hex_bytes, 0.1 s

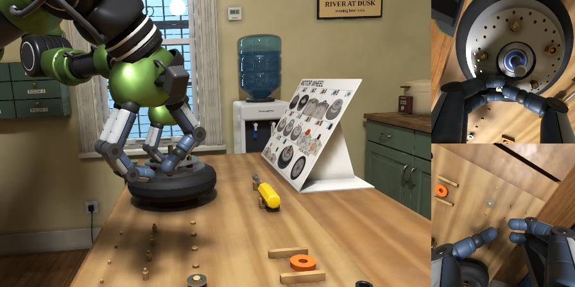R -76 115 414, 0 100 0, -81 0 -59, 16, tips 0 -17 130, 12 16 131, -12 16 131. L -99 179 743, -1 100 0, 86 1 50, 0, tips 0 7 127, 12 -6 129, -12 -5 129. Base. Camera 284, -1 18 98, 100 4 0

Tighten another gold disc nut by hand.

800800800800800800DE78008008008008008008008008007F87FE800805805A74FFF800800800800800800800800800800800800
